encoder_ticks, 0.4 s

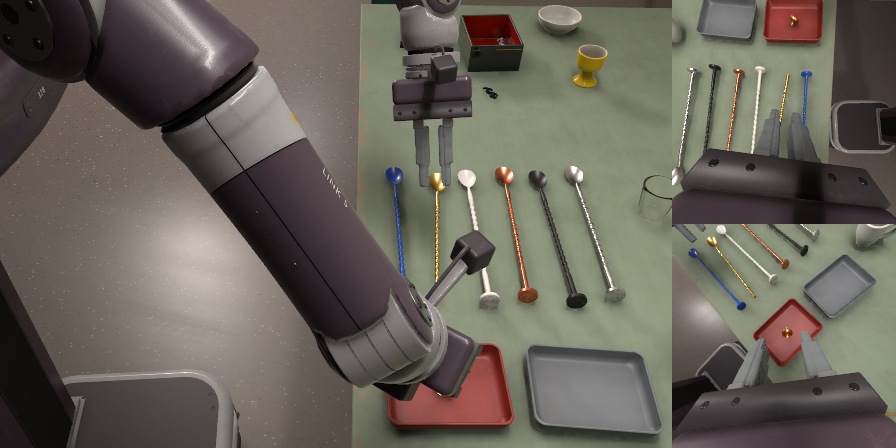R joints 29 40 59 46 -125 -44 -124, 524 -302 127, 35 46 -82, 78 -62 -1, 46. L joints -11 69 12 59 50 42 50, 570 -26 114, 3 -53 -85, -98 16 -14, 16. Torso joints 874. Camera 405 -674 665, 4 72 -70, 100 -6 0
2382,2500,2721,2568,626,1542,633,46,1925,2836,2188,2720,2615,2528,2621,16,874

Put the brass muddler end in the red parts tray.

done
